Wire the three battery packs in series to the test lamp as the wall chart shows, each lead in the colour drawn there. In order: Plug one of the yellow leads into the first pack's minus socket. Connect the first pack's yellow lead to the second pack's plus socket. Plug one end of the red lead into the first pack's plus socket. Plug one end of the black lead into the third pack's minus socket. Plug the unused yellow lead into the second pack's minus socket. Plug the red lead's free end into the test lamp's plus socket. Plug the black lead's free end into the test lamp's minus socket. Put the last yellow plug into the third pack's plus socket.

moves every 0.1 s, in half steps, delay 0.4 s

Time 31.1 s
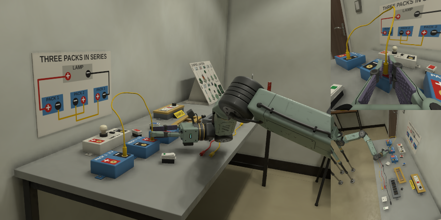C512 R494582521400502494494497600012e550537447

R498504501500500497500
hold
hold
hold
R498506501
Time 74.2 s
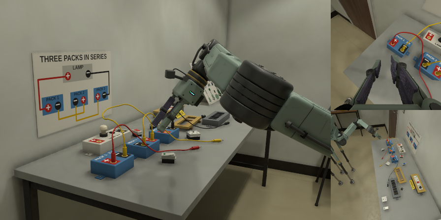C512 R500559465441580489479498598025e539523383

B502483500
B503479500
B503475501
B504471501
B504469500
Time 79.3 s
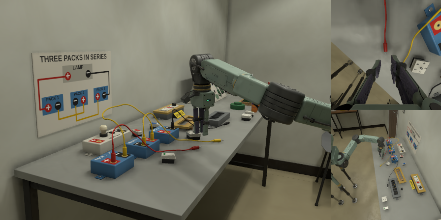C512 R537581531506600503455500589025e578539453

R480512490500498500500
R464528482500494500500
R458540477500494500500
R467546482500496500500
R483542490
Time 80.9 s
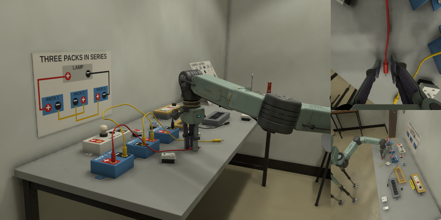C512 R528594526506600503451500587023e577546452

hold
hold
hold
hold
R498482501
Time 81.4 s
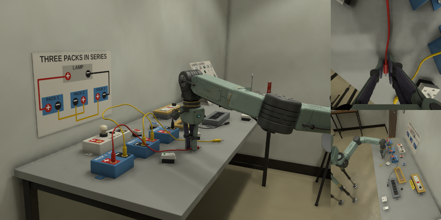C512 R528594526506600503451500587012e577546452

R496460501500500503500
R484424499496500508500
R472392499492500513500
R457380500489500518500
R450382500488498524500
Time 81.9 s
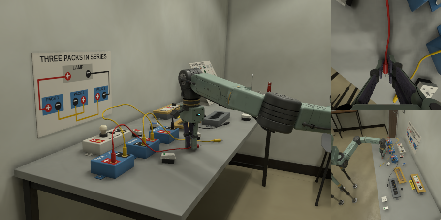C512 R528592526506600503451500587011e577545452

R442388499485496526500
R433390498484494529500
R424400499483490530500
R412408499480486533500
R399424498476482535500
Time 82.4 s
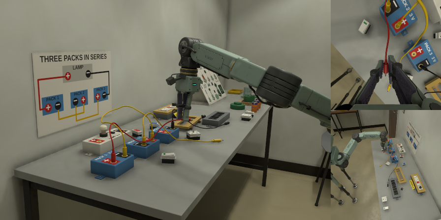C512 R518563526490599495451500587011e578529460

R385440496473478538500
R381472494470476540500
R377498492467478542500
R380532490462486543500
R389558488461494542500
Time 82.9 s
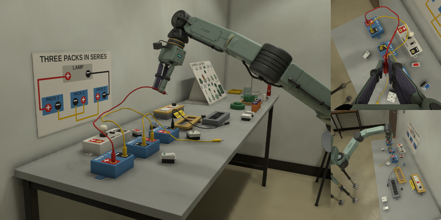C512 R495539526466591475440500580011e578515480

R397578482461504542500
R407590479462514543500
R420600473464520542500
R435602476470522537500
R451598482479520528500
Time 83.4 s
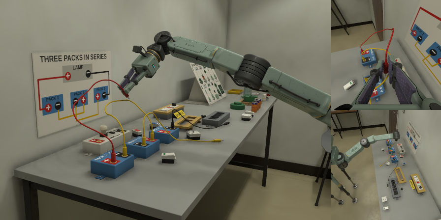C512 R465544523443561445429499571011e572524506

R468588487486516518500
R484566492493510510500
R494542495
R499520498
R500508500
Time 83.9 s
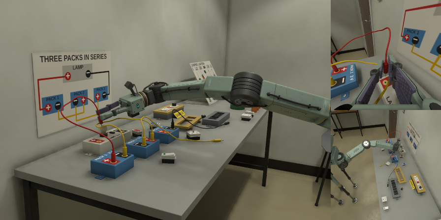C512 R447568517420523444442498582011e567537498

hold
hold
R500500500498500501500
hold
R500500500
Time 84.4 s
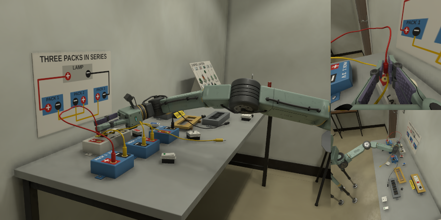C512 R445575516418519446445498583011e566542496

R500488500
R499472498
R499444498
R496420498
R492410499
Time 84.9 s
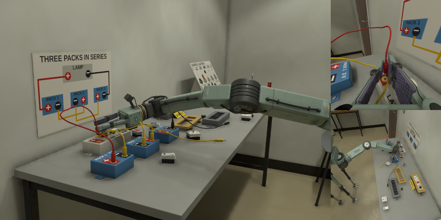C512 R445575517418519446445498583011e565543496

R490410500
R489422498
R488436497
R489456496
R494476499
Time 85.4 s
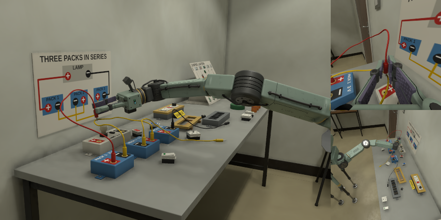C512 R444557516418519446444498583011e567536497

R497490500
R497496500
hold
hold
hold
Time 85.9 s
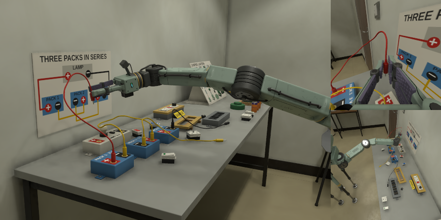C512 R442544516418519446445498583011e568533500

hold
hold
hold
hold
R498510494
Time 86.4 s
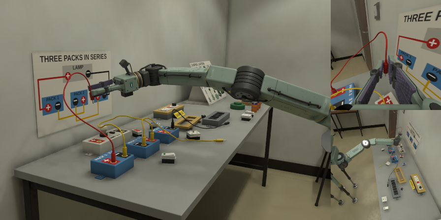C512 R442544516418519446445498583011e568533501

R495520486
R488540474
R484556465
R486566468
R491570474
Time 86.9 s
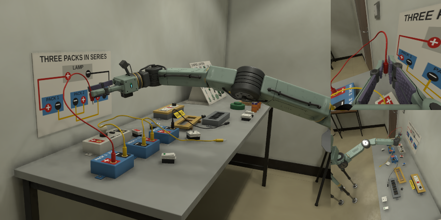C512 R441545515418519446445498583011e568533500

R498572484
R504574495
R513568510
R524558525
R528532534
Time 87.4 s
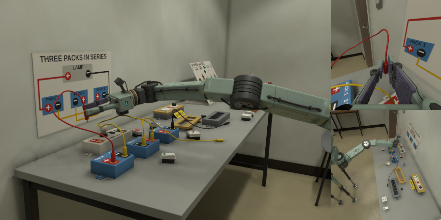C512 R438561507418519446445498583011e566539496

R526512538
R520502533
R513500520
R506500508
hold
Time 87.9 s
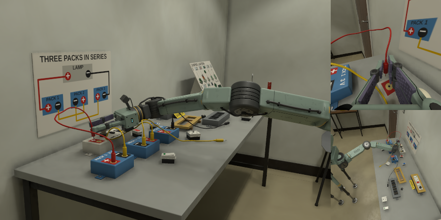C512 R443575512418518446445498583011e565544494

hold
hold
hold
hold
hold
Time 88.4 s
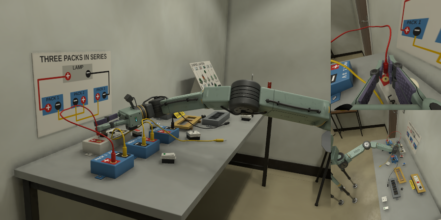C512 R446575516418519446445498583011e565543495

R500502500
R500504500
R501508502
R501510502
R500512500
R500512500
R500512500
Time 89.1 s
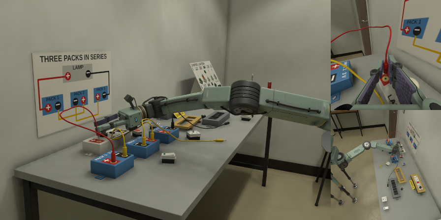C512 R445576516418519446445498583011e565544495

R501510502
R504512502
R505514504
R505516504
R505520504
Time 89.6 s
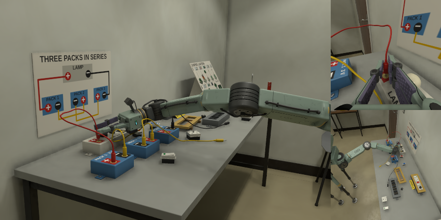C512 R446579516418519446445498583011e565545495

R505520504
R504524502
R502528503
R502530503
R501534502
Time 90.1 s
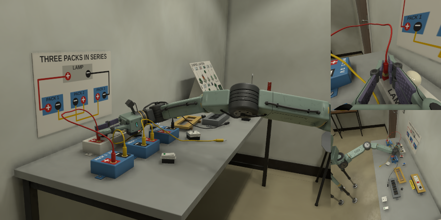C512 R446580516418517446445497583012e565546495

R501538502
R501536502
R501540502
R501546502
R497506500500500500500
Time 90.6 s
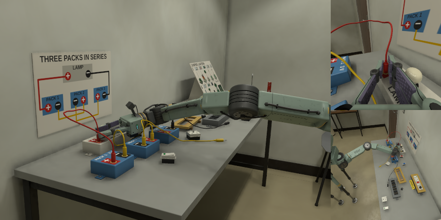C512 R446582517418516446445497583011e565547496

hold
hold
hold
hold
hold
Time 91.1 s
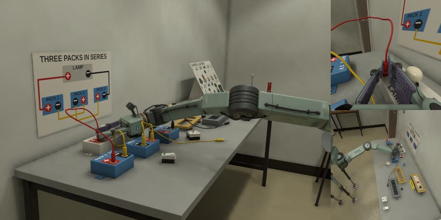C512 R446582517418516446445497583011e565548496

R497506500
R497508500
hold
hold
hold
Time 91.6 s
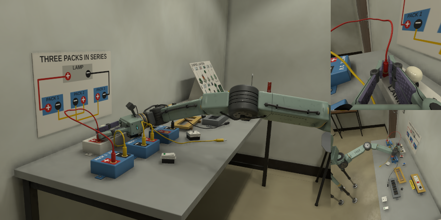C512 R446582517418516446445497583011e565547496

R498504501
R498502501498500501513
R498500501
hold
hold
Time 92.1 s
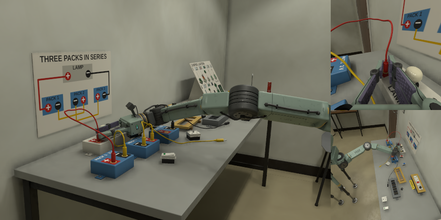C512 R446582517417516446445497583011e565548496

hold
hold
R501500502
R510494507
R525482516502500499500
